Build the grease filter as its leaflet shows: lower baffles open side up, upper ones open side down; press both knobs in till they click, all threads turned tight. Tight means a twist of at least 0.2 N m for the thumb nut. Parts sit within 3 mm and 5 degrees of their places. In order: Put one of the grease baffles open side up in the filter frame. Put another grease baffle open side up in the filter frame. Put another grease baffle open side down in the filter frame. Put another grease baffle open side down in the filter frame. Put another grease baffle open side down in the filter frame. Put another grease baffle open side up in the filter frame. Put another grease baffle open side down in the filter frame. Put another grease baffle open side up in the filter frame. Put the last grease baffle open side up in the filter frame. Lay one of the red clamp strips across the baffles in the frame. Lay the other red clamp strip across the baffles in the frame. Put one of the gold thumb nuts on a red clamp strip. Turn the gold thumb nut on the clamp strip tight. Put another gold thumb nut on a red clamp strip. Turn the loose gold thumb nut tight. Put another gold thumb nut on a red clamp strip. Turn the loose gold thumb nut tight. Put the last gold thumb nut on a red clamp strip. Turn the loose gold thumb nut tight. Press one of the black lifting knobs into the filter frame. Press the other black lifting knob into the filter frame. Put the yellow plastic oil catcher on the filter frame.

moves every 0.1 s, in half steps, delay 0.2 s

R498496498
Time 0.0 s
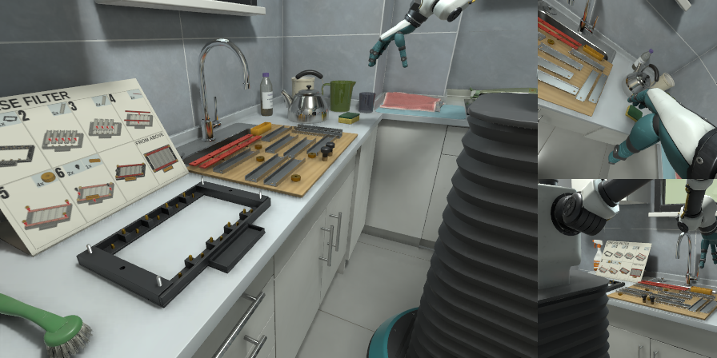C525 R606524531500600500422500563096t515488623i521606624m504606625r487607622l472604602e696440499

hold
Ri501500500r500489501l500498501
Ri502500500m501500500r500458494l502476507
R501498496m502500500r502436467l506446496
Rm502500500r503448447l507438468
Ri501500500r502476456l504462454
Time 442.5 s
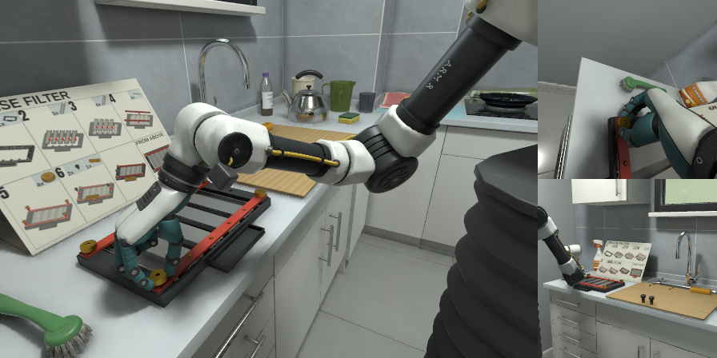C525 R459580337501600500410501456016t514531624i525562626m507562625r490540560l479540554e551552376

R503496496502624500500t505519493r500501498l500501498
R501496496502624500500
R501496496502622498500
R501496496502624498500r499501499l500501499
R501496496502624498500
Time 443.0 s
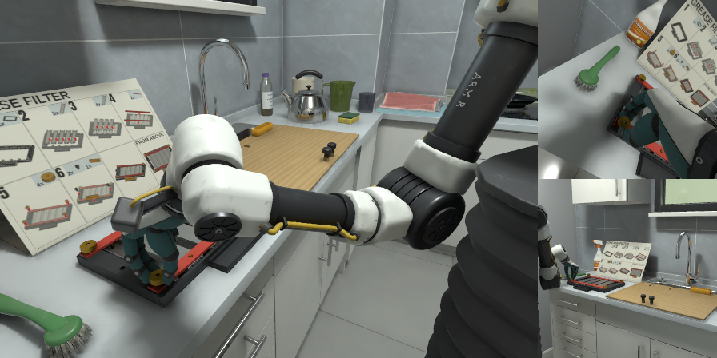C525 R459580337501600499414501552016t515531624i525562626m507562625r491540557l479541551e555559346

R500494498502622498500
R500494498504586501500r500502499
R500494498502544500500
hold
R500494498500502498500
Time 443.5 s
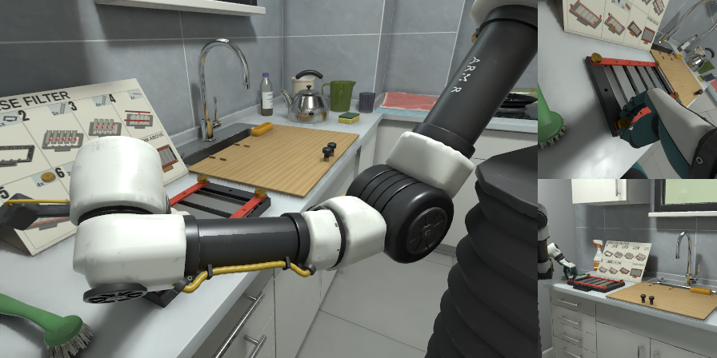C525 R459580337500600500484500599016t514531624i525562626m506562625r490542556l478542551e540550330

R500494498
hold
Rt504512497i498493498m499495498
R500494498500496500500t501502500i500499500m500499500
R500496498500486502500t500498500i500502500m500502500
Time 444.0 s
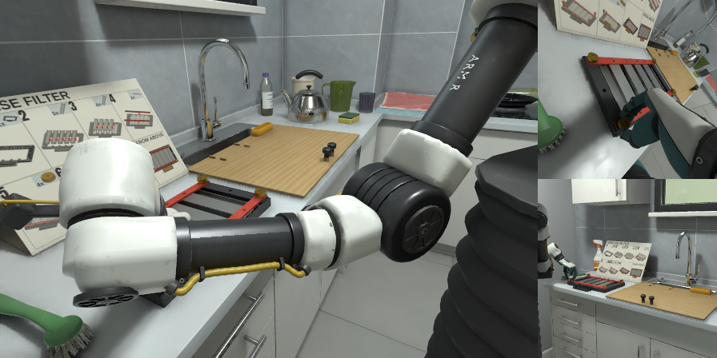C525 R459580337501600500487500599016t514531624i525562626m506562625r490543556l478542551e539549329

R502496498500466502500t500496500i500504500m501504500
R502496498500440500500t500496500i500505500m500505500
R504498501500410500500m500503500
R504498501500390500500i500503500
R504496503500380500500t501500500m500501500r500499502l500499501
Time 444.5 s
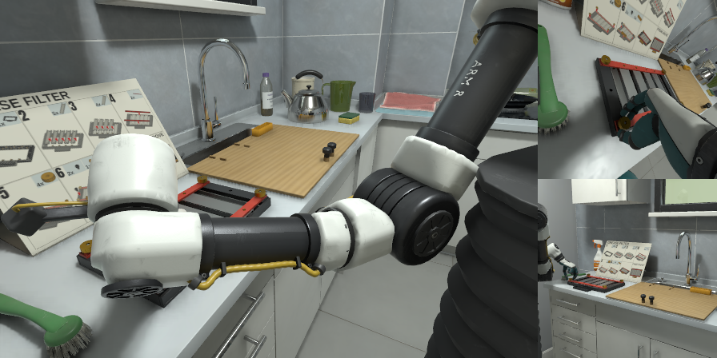C525 R459580336501600500460501592026t514526624i525567626m506567625r490543556l478542551e543552331

R504496501500378500500r500498506l500498505
R502496500500378502500i499500500r500499504l500499504
R502496498500378502500r500499507l501499506
R502496498500378500500
R502498498498380500500r500499505l501499504
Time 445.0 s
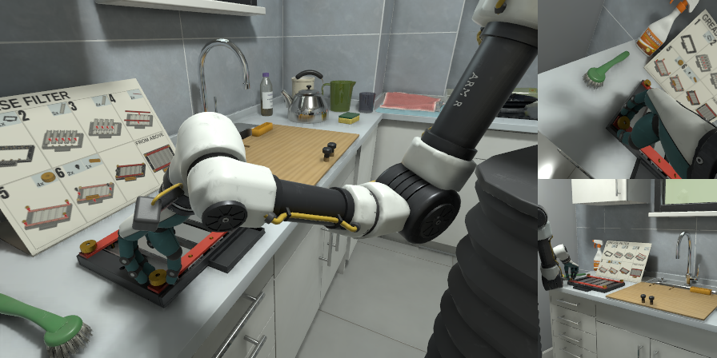C525 R459580337501600501402501519028t515526624i524569626m506568625r490541560l478540555e555559349

R502498500498382500500r500500502l500500502
R502496500498384500500
R502496500498384498500
R500496500498384498500
R500496500498384498500
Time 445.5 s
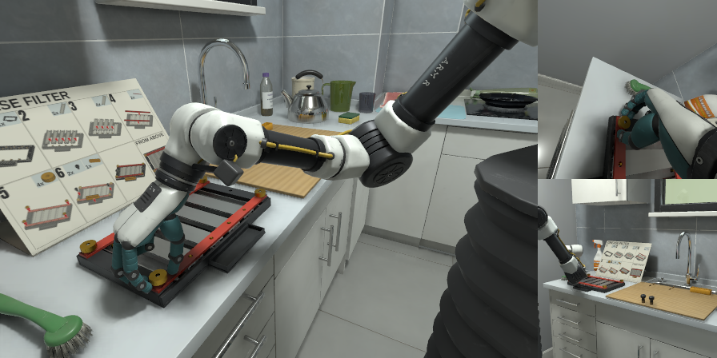C525 R459580337500600502430501429028t515526624i524568626m506568625r490540566l479539559e550550378

R500496498498384498500
R500494498498382498500
R500494498498384498500
R503492496498416498500
R505494497498460498500
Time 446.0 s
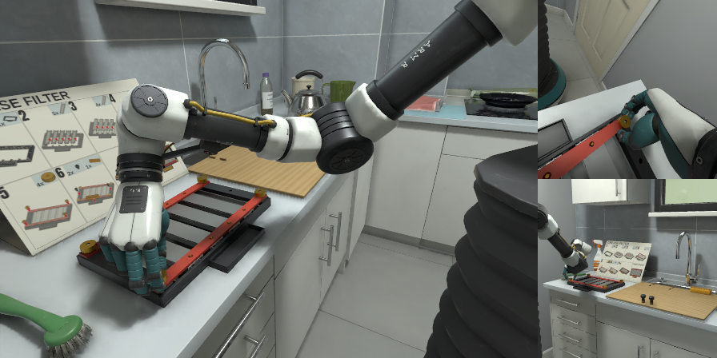C525 R459580337499600501517501401028t515526624i524568626m506568625r490540566l478539559e532541374

hold
hold
hold
hold
R502496498500502500500t500505500i500493500m500495500
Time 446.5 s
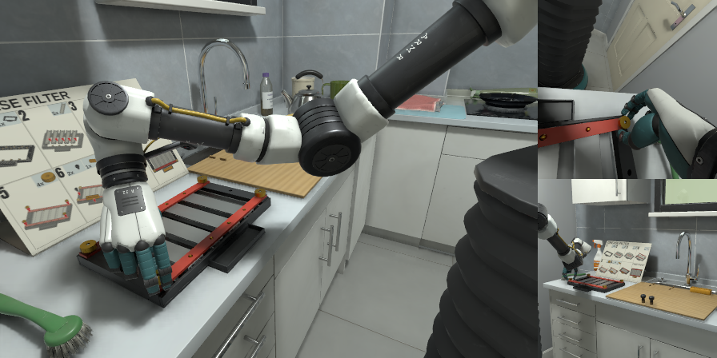C525 R459580337499600500543500410028t515526624i524568626m506568625r490540566l478539559e524537365

R502496498500508500500
R502496500500528500500t500505500i500493499m500495500
R504496501502552500500t501500500i500498499m500494500
R504498503502582500500m500494500
R504498501500604500500t501508498i499494498m500497498
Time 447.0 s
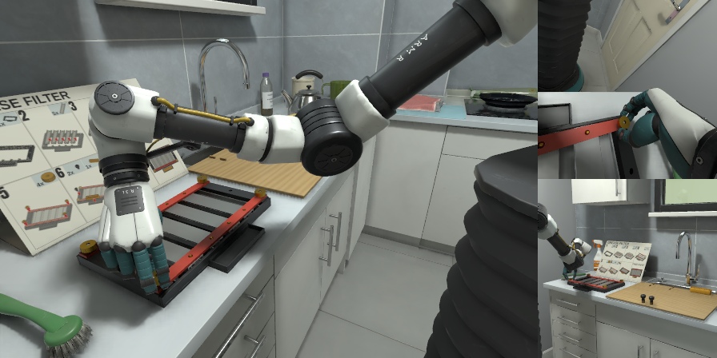C525 R459580337500600500532500405020t514529625i524564626m506564626r490540566l478539559e525538366

R504498503500618500500t501516496i498490498m499494496r500500497l500500497
R504496501500618502500t502521493i498487496m499490494l501500497
R502496498500616502500r500500497
R502496498500616502500t503518494r500500497l501501498
R502496498500618502500m500490496l501501498
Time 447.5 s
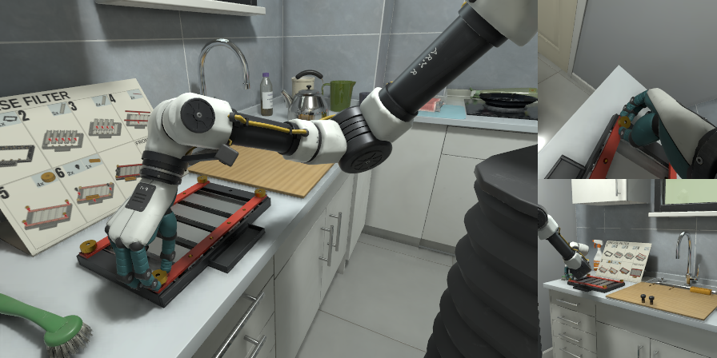C525 R459580337501600501449501414016t514532624i525562626m506563625r490540563l479539557e542544381

R502496498500618502500r500500497l500500498
R502496498502618500500r500500497l500500498
R502496498502620500500
R500496498502622500500r500501497l500501498
R502496498502622500500
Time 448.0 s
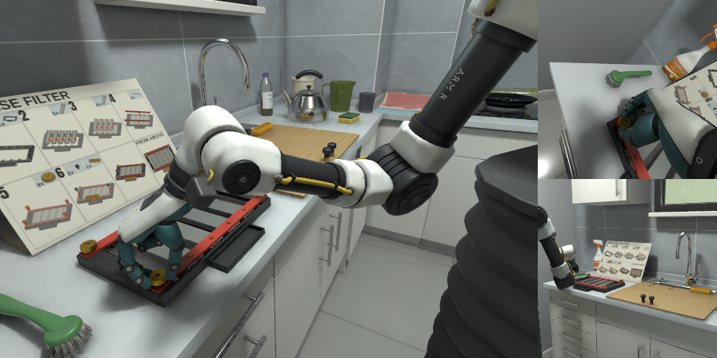C525 R459580337501600499400501493016t514531624i525562626m506563625r490540559l479540554e555556365

R500496498502622498500
R500496498502622498500t504519493r499501499l500501499
R500496498502624498500
R502496498502622498500
R502494498502592498500m499492497r500502499
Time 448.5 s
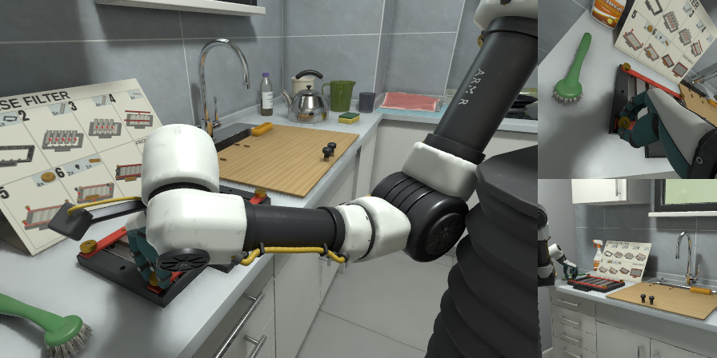C525 R459580337500600499440501580016t514531624i525561625m506562625r490542557l478541552e550556337

R502494498502548498500
hold
hold
R502494500500496500500t503518495i497490497
R502496500500490500500t501508498i499495499m500497499
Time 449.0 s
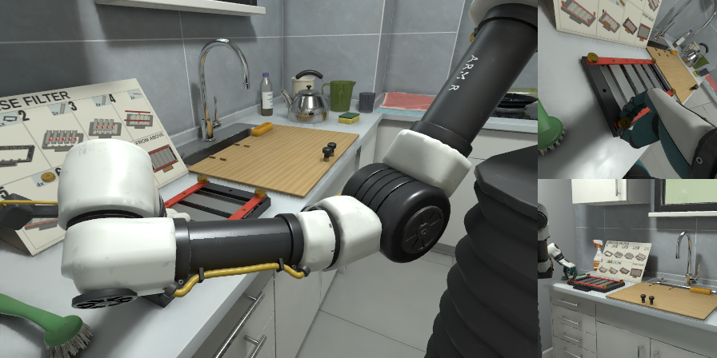C525 R459580337501600500487500599016t515531624i525562625m506562625r490543556l478542551e539549329

R502496500500472500500t500499500i501500500m500501500
R502496498500448500500t500498500i501502500m500503500
R502496498500418500500t500496500i500504500m500505500
R504498501500394500500
R504498503500382500500i500503500
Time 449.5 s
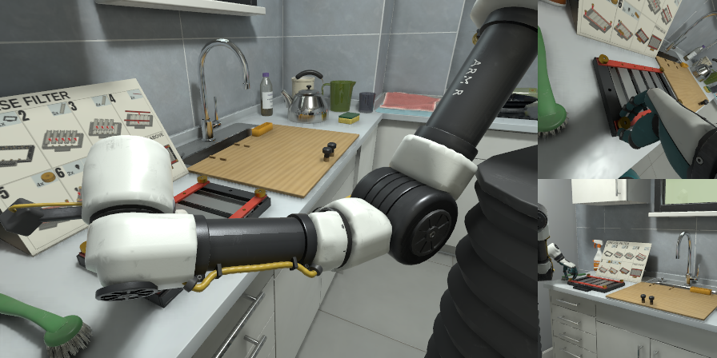C525 R459580336501600500465500594021t515528624i525564626m505564625r490543556l478542551e542552330

R504496501500378502500i500503500r500498503l501498502
R502496500498378502500i499502500r500499503l500499503
R502496498498376502500m501501500r500498506l501498506
R502496498498380500500r500499503
R502496498498382500500l500500503
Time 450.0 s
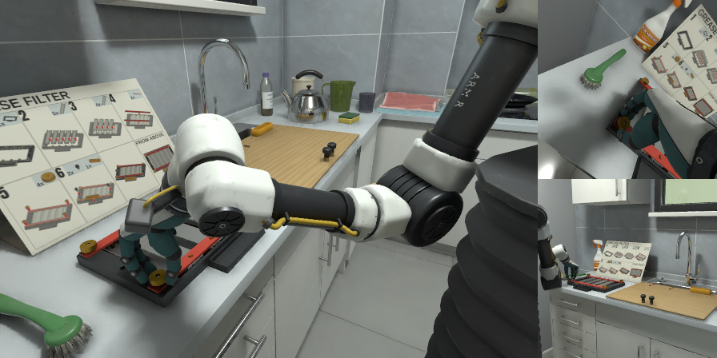C525 R459580337501600501403501524027t515526624i524568626m506568626r490542559l478540554e555559347

R502498498498384500500r500500502l500500502
R502498500498382500500l500500502
R502498500498384500500r500500502
R500496500498384500500r500500502
R500494498498382498500r500500502
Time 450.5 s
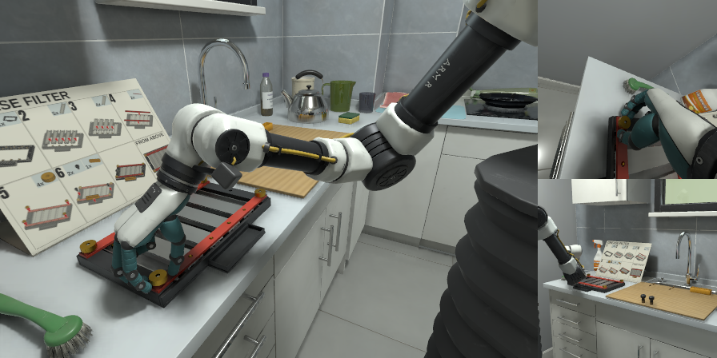C525 R459580337500600502425501434028t515526624i524568626m506568626r490541563l478539559e551551377

R500494498498382498500
R500494498498382498500r500499501
R500496498498380498500r500499501
R503494496498406498500
R503492496498446498500
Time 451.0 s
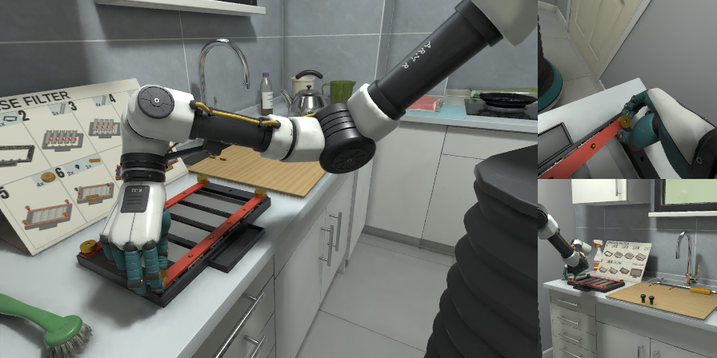C525 R459580337499600501511501401028t515526624i524568626m506568626r490540565l478539559e533541375

R504494499
hold
hold
R504496501500504500500t500505500i500494500m500494500
R504496499500510500500
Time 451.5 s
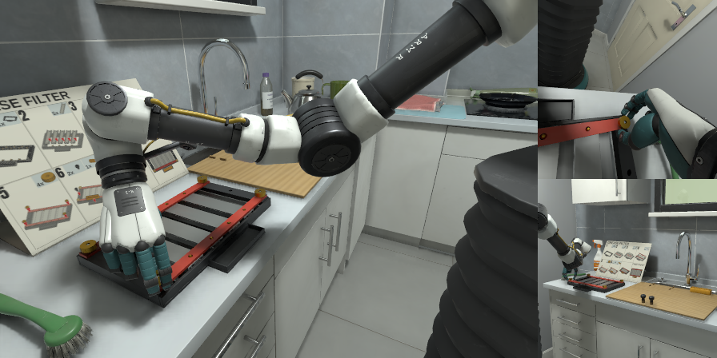C525 R459580337499600500543500410028t515526624i524568626m506568626r490540566l478539559e523537365

R504496501500528500500i500493499
R504498501500552500500t500499500i500497499m500498499
R504498503500582500500t501507498i499495498m500496498r500500499
R504498503500606500500t502514496i498492498m499492497r500500497l500500497
R502496500500616500500t502519494i498489497m499490496l501500497
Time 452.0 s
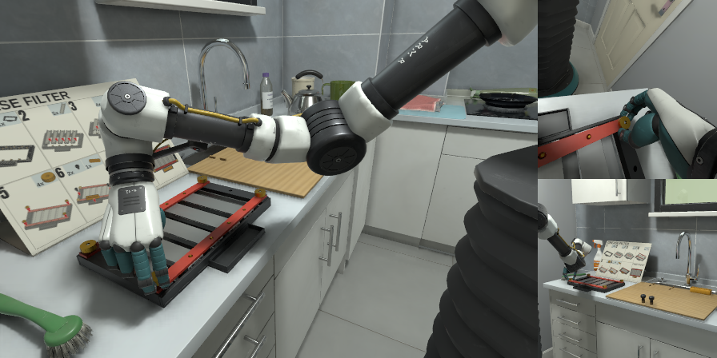C525 R459580337499600500521500402020t514529624i524563626m507564626r490540566l478539559e527539369

R502496500500618500500m499489496r500500497
R502496498500618502500i498488496r500500497l501501498
R502496498500618502500l501501498
R502496498500618502500r500500497l500500498
R502496500502616500500r500500497l500500498
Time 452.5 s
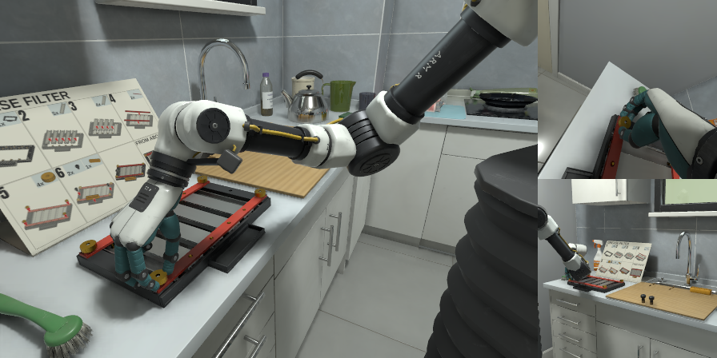C525 R459580337501600500434501425016t515531624i524562626m506563625r490540561l479540556e545546382

R502496500502618500500
R502496500502620500500r500501498l500501498
R502496500502622500500
R502496500504622499500
R502496500504622499500r499501499l500501499
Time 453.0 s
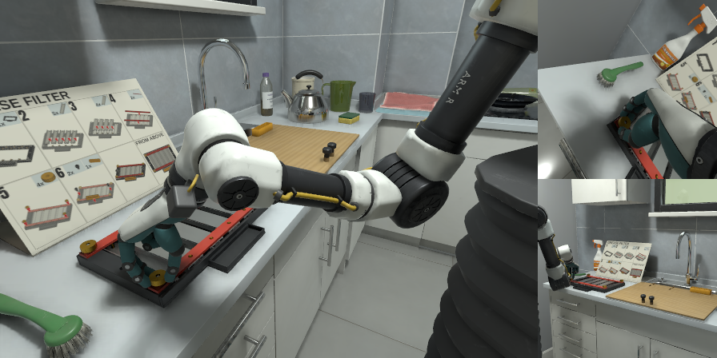C525 R459580337501600499401501513016t515531624i524562625m506563625r490540558l479541553e556558358

R502496500504622501500
R502494500502622500500
R502494500502620500500t501517494m500491496r500501499l500500499
R504494501502590500500
R504494501502546500500
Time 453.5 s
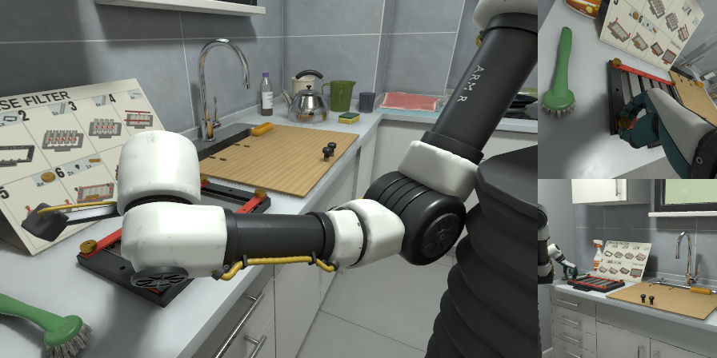C525 R459580336501600499458501591016t515531624i524562625m506562625r490541557l478542551e547555334

R504494501500514500500
hold
hold
R504496499500496500500t500512497i499494498m500494498r500501500
R504496499500488500500t500503500i500498500m500499500r500501500
R504496499500470500500t500498500i500502500m500502500r500499500
